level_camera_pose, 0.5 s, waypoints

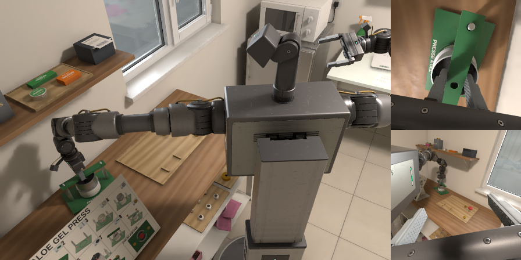R 472 599 1089, -99 15 -2, -8 -38 92, 110. L -595 1031 889, 0 100 0, -67 0 74, 30. Base. Camera 1156, -5 66 75, 100 7 0
R618650522401515498492462592110 L351758472500600500433500574030 B500500500

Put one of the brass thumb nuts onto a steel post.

L351756472500600500431500573046
